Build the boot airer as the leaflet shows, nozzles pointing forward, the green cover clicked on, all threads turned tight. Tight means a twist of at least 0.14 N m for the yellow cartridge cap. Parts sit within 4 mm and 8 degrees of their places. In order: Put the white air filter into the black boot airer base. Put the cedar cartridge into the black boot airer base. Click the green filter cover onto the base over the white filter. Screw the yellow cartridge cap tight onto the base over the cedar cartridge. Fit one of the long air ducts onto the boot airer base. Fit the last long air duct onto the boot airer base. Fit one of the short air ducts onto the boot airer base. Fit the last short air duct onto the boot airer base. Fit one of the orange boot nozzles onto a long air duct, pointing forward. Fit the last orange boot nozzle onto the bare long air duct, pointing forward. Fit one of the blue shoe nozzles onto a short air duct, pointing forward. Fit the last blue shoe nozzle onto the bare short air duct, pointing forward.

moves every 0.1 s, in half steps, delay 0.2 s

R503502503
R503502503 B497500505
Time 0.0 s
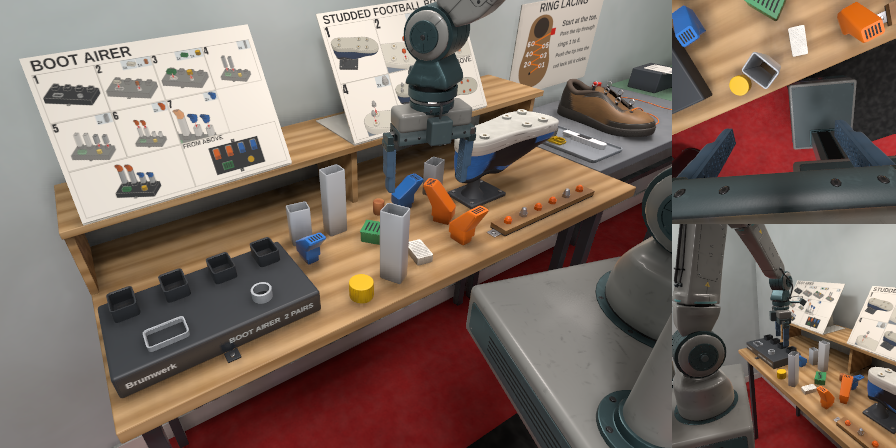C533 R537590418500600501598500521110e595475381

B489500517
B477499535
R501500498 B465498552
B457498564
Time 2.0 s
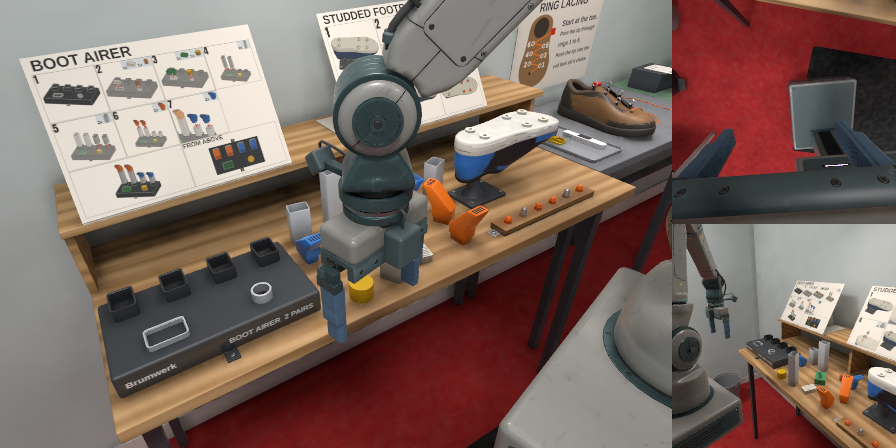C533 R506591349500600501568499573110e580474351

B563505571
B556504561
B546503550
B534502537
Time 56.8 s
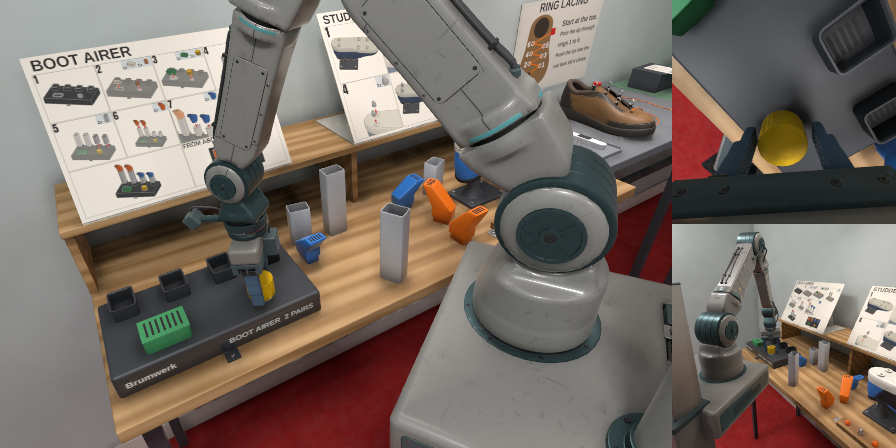C533 R465634407502600503481498598060e510498395

R505502503498392499500
R505502503498392499500
R503502503498392499500
R502500501498398499500
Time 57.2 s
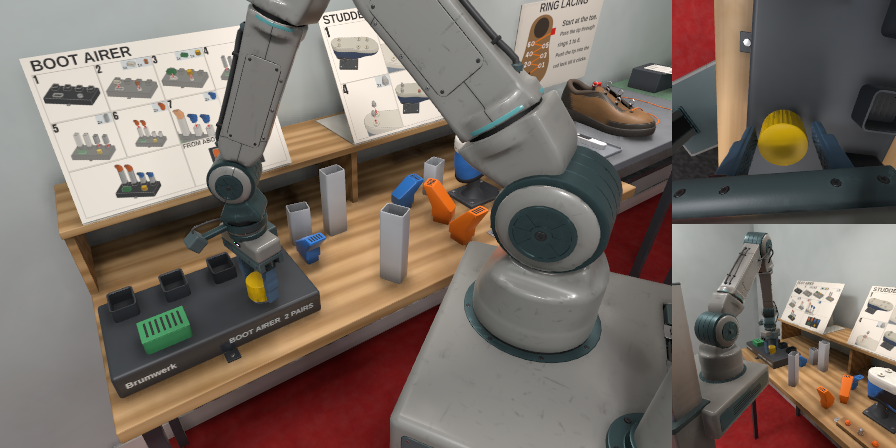C533 R465634406502600502424500565060e512498400

R502500501498434500500
R504500501500474500500
hold
R502502501500500500480
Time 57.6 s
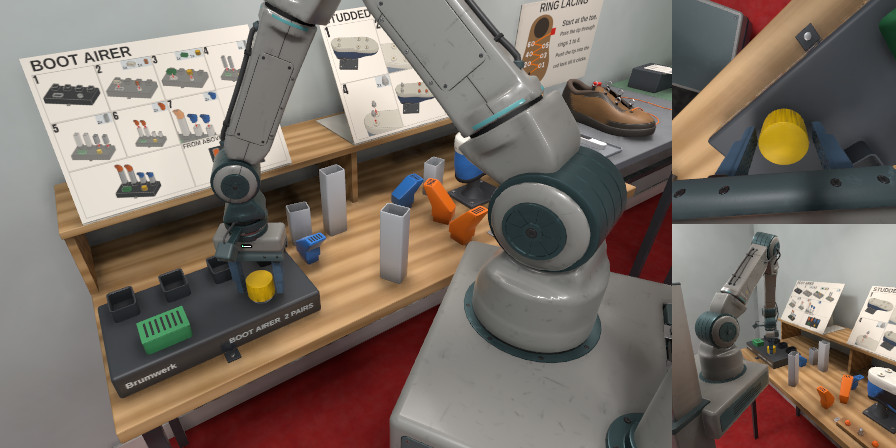C533 R465634407501600502400501504060e516500407

hold
hold
hold
R504502501500508500492
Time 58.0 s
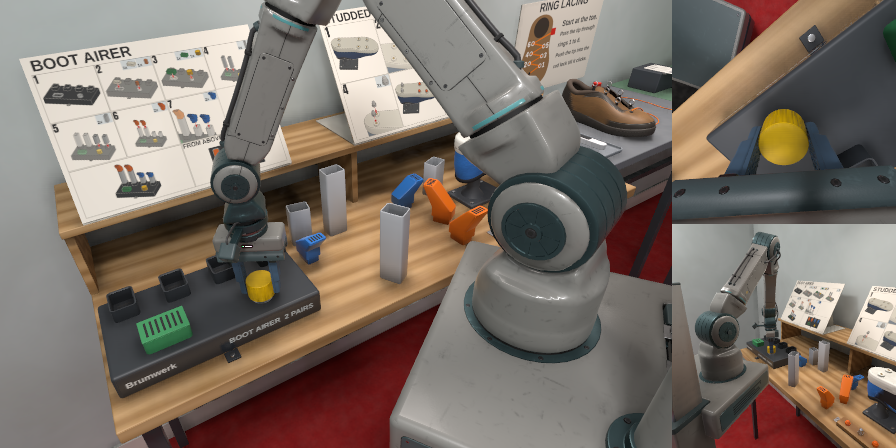C533 R465634406501600502400501503046e515500407

R504502501500542502500
R504502501500580502500
R504502501502602501500
R502500501503608503500
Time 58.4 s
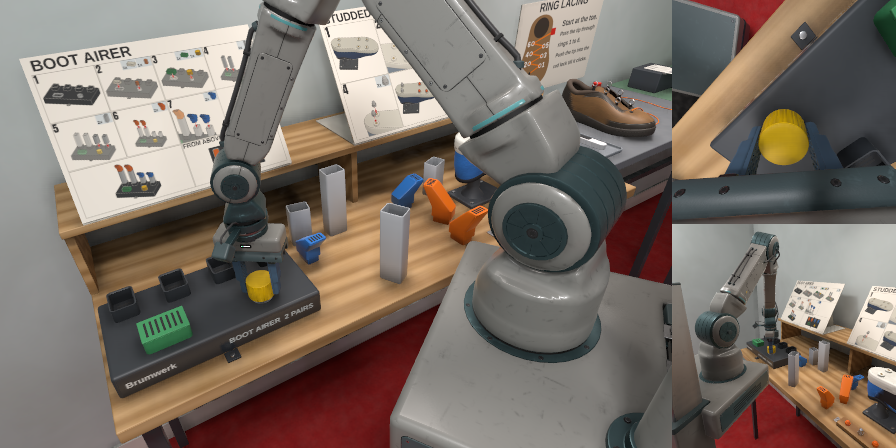C533 R465634406501600502405501530046e514499405

R502500501503608503500
R502500501503606503500
R502500501505604503500
R500500502505606503500
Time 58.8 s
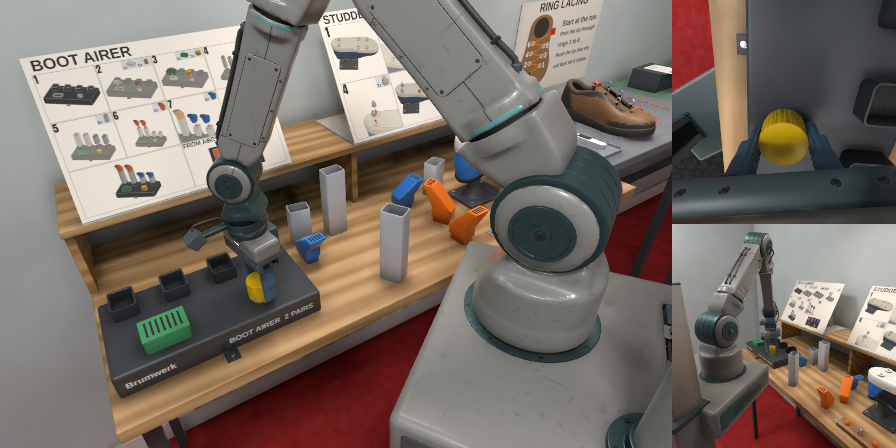C533 R465634406503600501451500587046e511498398

R500500502507606503500
R500500502507606503500
R501500504507606503500
R501500504506606501500
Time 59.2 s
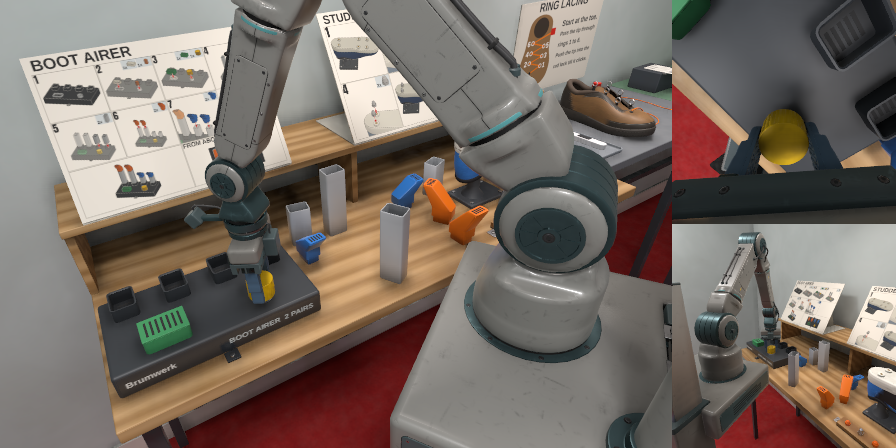C533 R465634406503600500523499597046e508498392

R501500504506604501500
R501500504506604501500
R501500504508606498500
R501500504506606499500
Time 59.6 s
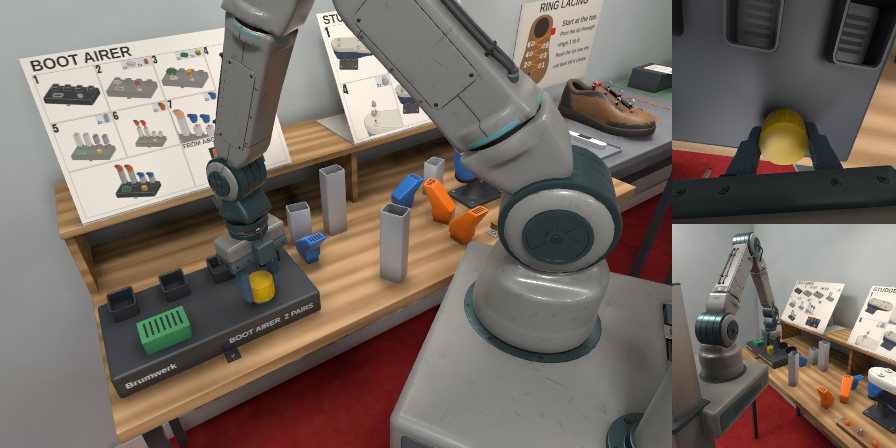C533 R465634406502600499583499556046e506498386

R501500504506606499500
R503500503505606497500
R502498501503606497500
R502498501501606498500
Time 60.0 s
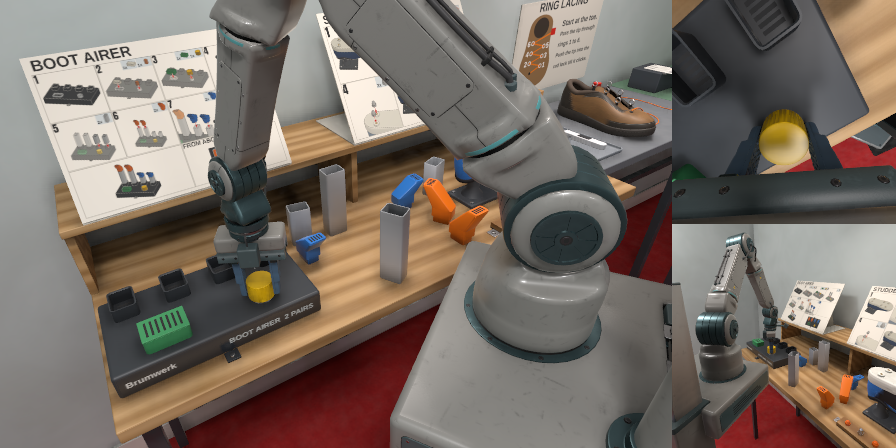C533 R465634406501600500599499484046e502499378

R502498501501604498500
R502498501501604498500
R502498501501606498500
R502498501502606500500
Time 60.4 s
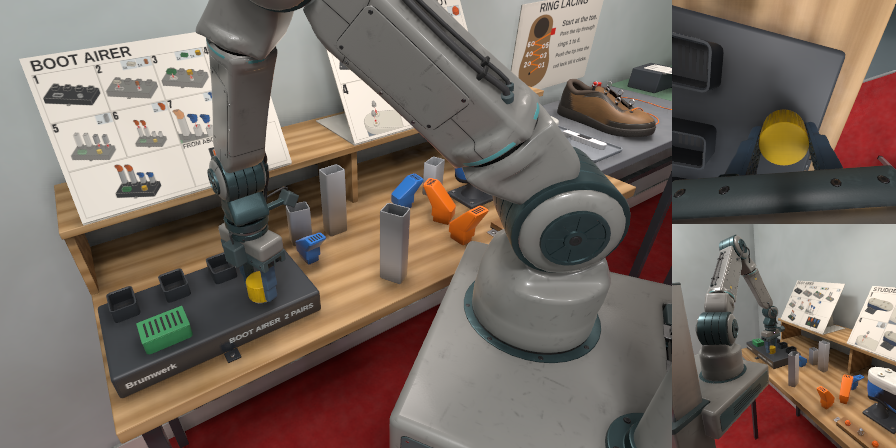C533 R465634406501600500562500422046e499501370

R502498500502606500500
R502498500500606500500
R502498500502606500500
R502498500502598500500
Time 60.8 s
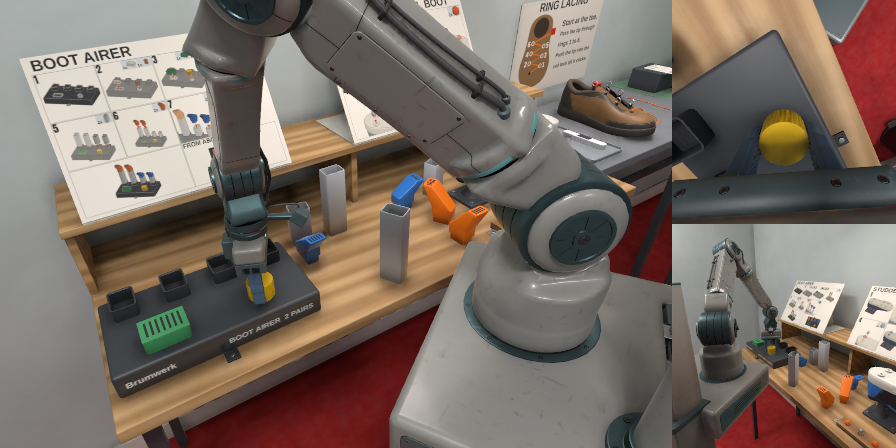C533 R465634407501600500492500400046e496504362

R502498500502564500500
R502498500502526500500
hold
hold
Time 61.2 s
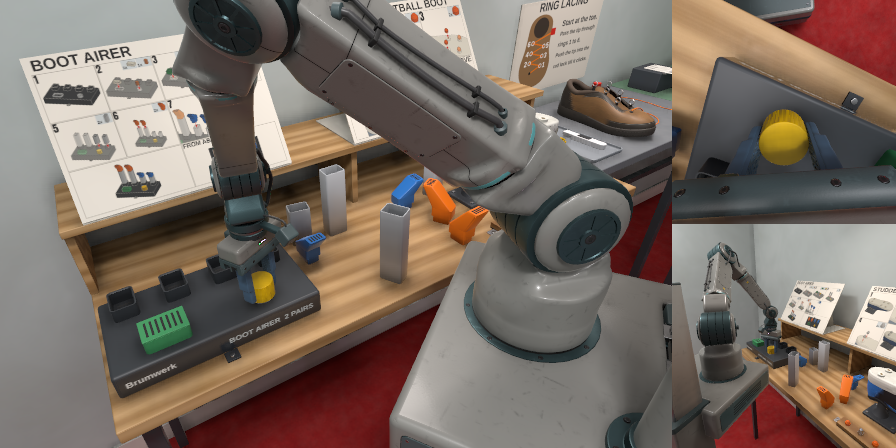C533 R465634407501600501447501415046e494507357

R504502499500500500500
hold
hold
hold
R504502499500500500500
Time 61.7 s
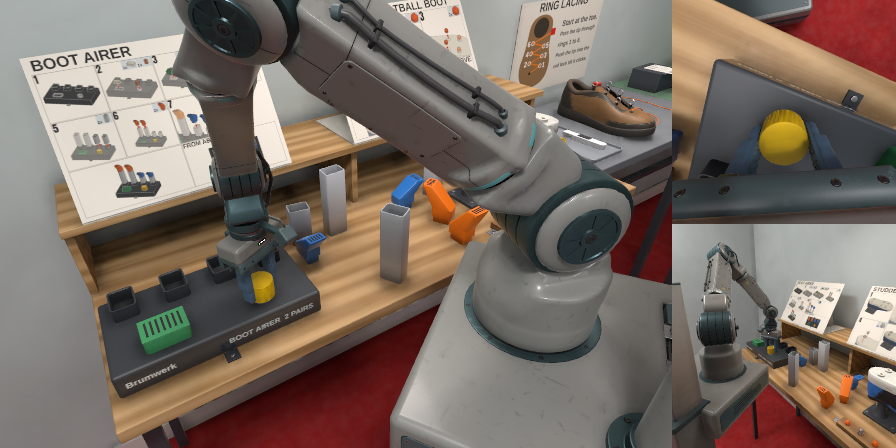C533 R465634407501600501446501416046e493507357

hold
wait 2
R504502499500498500514
R504500499500496500500
R504498499
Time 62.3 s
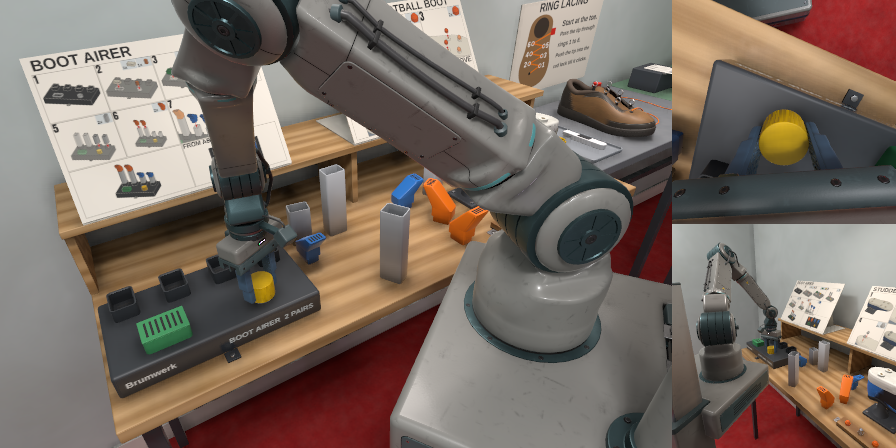C533 R465634407501600501445501416049e493507357

R504500501500496500500
R504502501500488500500
R504502501500452500500
R505502503500414500500
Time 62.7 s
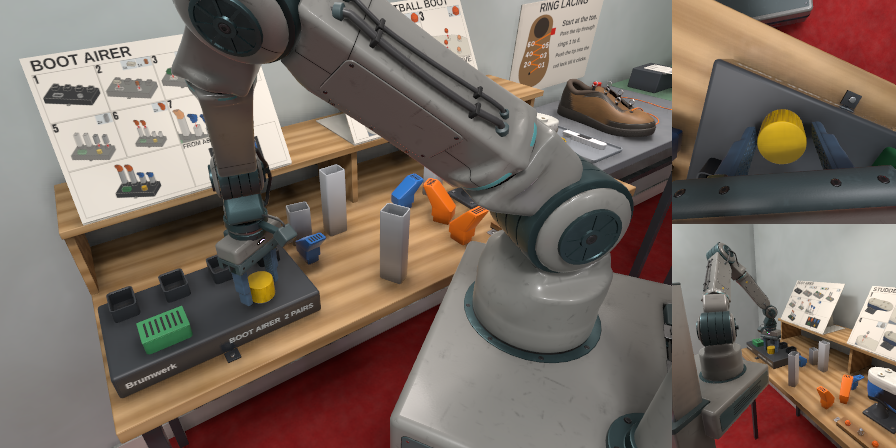C533 R465634406501600501449501414060e494507357

R505502503500392500500
R505502503498388500500
R504500501498390500500
R503500503498390500500
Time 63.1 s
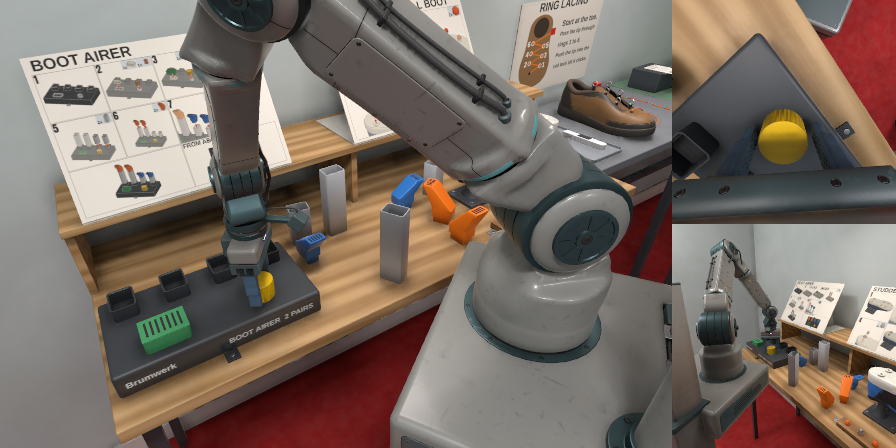C533 R465634406501600501504501400060e496504362

R504502501498390500500
R504502501500390500500
R504502501500390500500
R503500503498390500500
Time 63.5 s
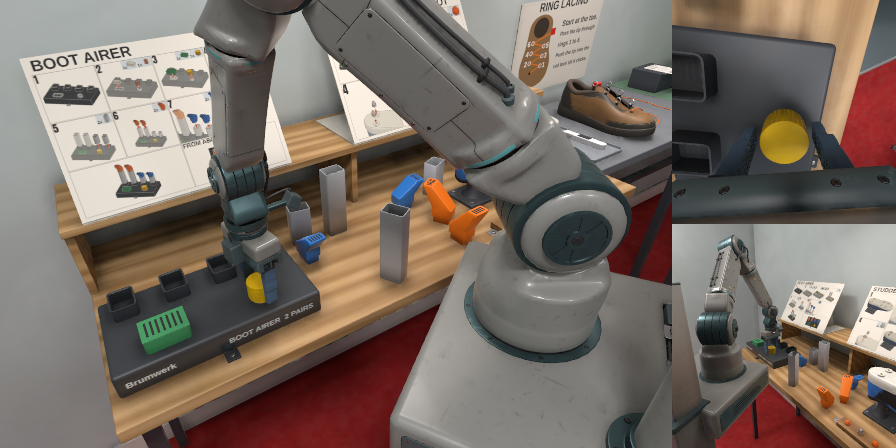C533 R465634406501600501573500432060e500500371

R505502503498390500500
R505502503498390500500
R504502501498390500500
R503500503498390500500
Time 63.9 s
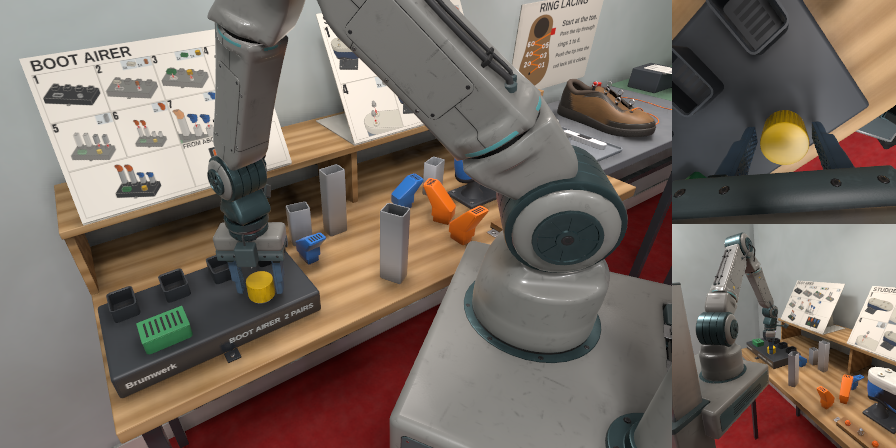C533 R465634407501600501600499503060e503498379

R505502503500390500500
R504502501500390498500
R504502501500390498500
R503502503498400499500
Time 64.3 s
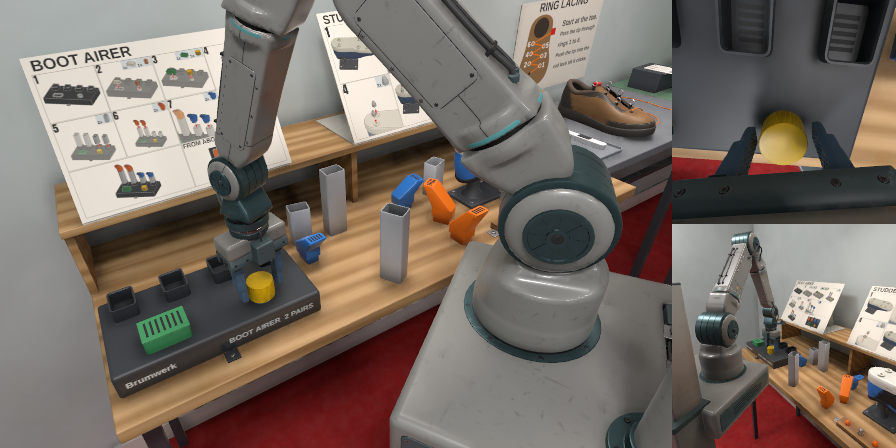C533 R465634406501600501562499579060e507497388

R505502503498438500500
R504500501500476500500
hold
R502500501500500500479
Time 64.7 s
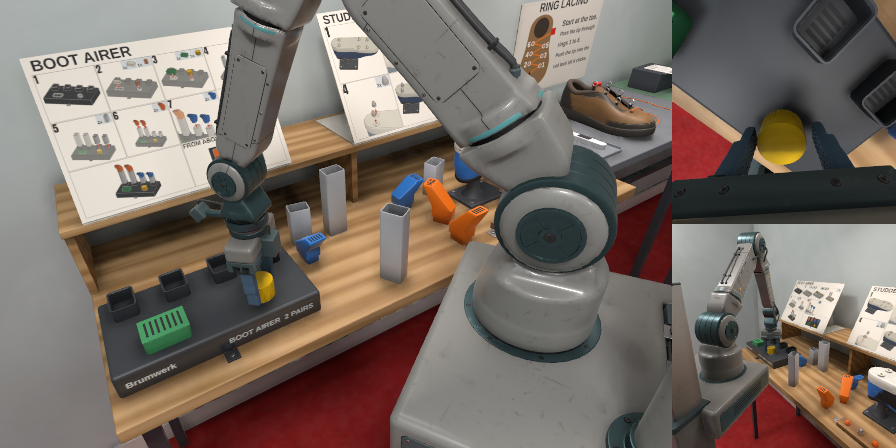C533 R465634407501600500519499598060e509498392

hold
hold
R503502503
R503502503498510500492
R503502503500546502500
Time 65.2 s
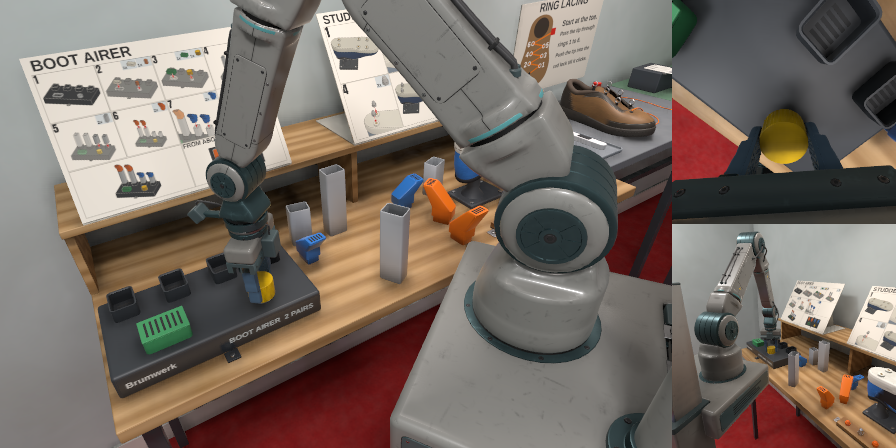C533 R465634406502600501518499598046e509497392

R502502501500582502500
R502502501500602502500
R502502501500606502500
R502502501500606502500
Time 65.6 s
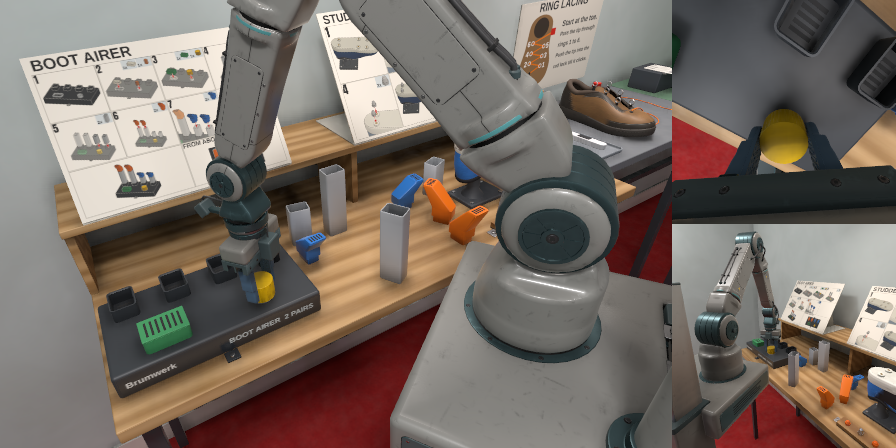C533 R465634406502600500553499585046e507497388

R503502503502604501500
R503502503502604501500
R503502503502604501500
R502502501502604501500
